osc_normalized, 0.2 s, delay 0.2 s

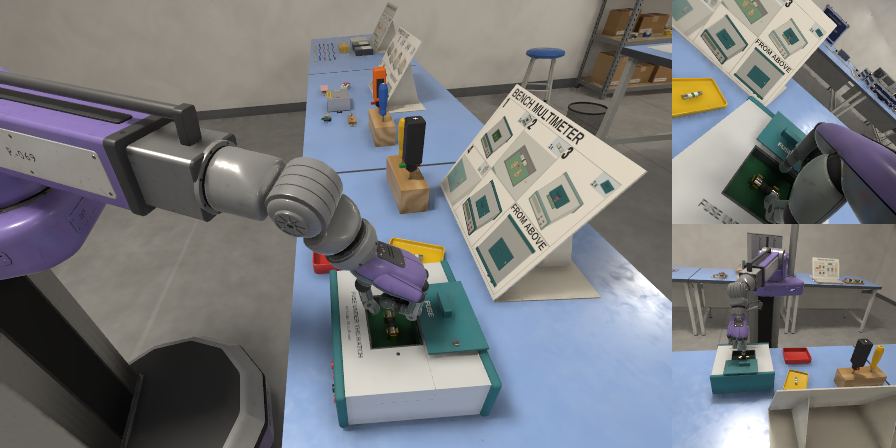R 606 -289 119, -6 1 -100, 98 -19 -6, 14, tips 15 24 122, 15 71 123, 7 36 87, -9 32 78, -18 32 70. Camera 485 -587 517, 13 78 -61, 97 -22 -7

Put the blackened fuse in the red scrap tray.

[-0.005, -0.001, -0.076, 0.000, 0.000, 0.000, 0.88, 0.001, 0.011, 0.000, -0.002, 0.007, 0.002, 0.000, 0.000, 0.000, 0.000, 0.000, 0.000, 0.000, 0.000, 0.000]
